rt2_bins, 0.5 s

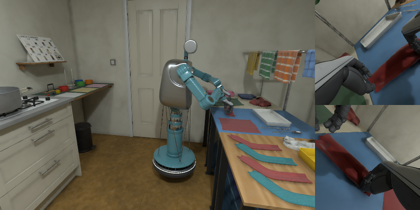R 480 -75 802, -1 0 -100, 100 0 -1, 0, tips 13 41 125, 23 46 124, 5 50 126. L 488 104 851, -1 0 -100, -100 0 1, 20, tips 15 -29 125, 21 -64 126, 4 -64 125. Base. Camera 121 -1649 1322, -18 94 -29, 98 18 0

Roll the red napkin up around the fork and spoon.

0 128 128 130 128 128 128 254 128 128 128 128 128 128 128 128 128 135 127 130 128 128 103 239 128 121 128 128 135 128 128 134 128 128 128 128
